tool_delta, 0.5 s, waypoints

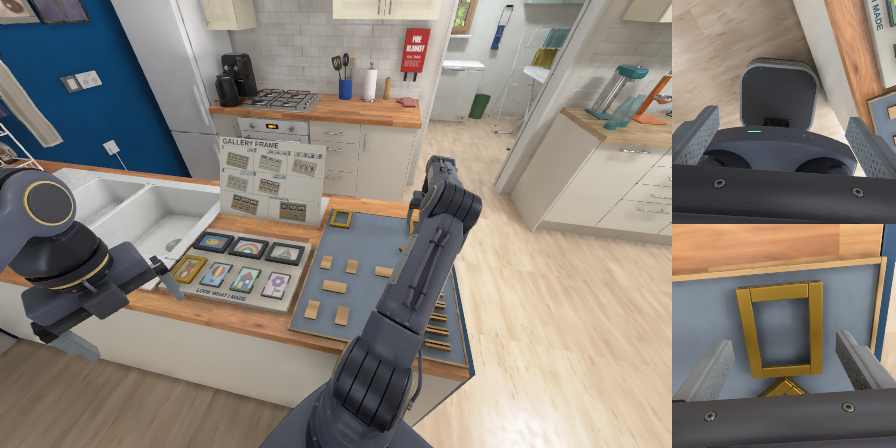R 316 594 661, 0 100 0, 98 1 -20, 88. L -309 364 180, 0 100 0, 64 0 77, 110. Base. Head -50 42. Camera 645, 0 67 74, 100 0 0

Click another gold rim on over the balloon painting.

R500500527500500501474 L500500500500500500500 B500500500 E500500
